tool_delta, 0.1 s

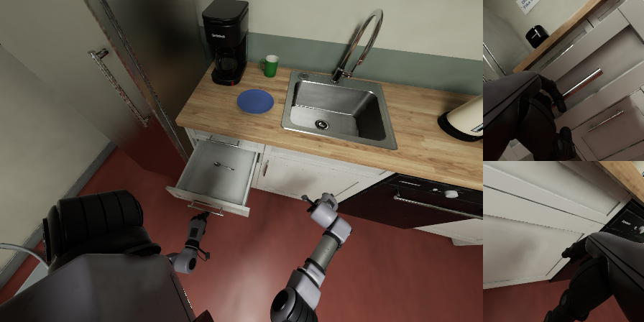R 378 798 221, 2 99 10, 81 -7 58, 96, tips 15 -12 123, 26 105 124, 5 106 125, -16 106 122, -40 102 103. L -188 896 171, 12 74 66, -13 67 -73, 12, tips 15 -27 109, 22 -64 109, 5 -43 74, -11 -40 66, -27 -38 59. Base. Camera 1519, 0 87 50, 100 0 0

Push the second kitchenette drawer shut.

R500500500 L504474523500500500501t500500500i500498501m500500499r500500500l500500500 B500500500
